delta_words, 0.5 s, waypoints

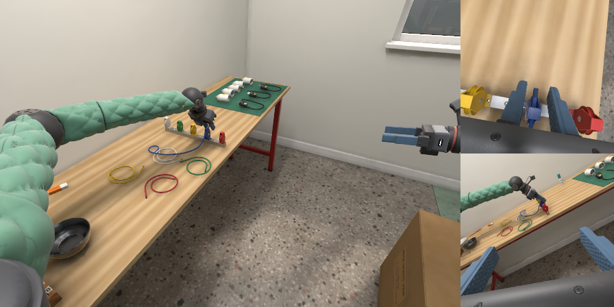R 450 340 574, -82 20 54, 58 24 78, 110. L -99 530 966, 25 85 47, 88 0 -47, 29. Camera 1405, 0 58 82, 100 0 0

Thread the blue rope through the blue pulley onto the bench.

R tipaway 0 L tipaway 0 close 24
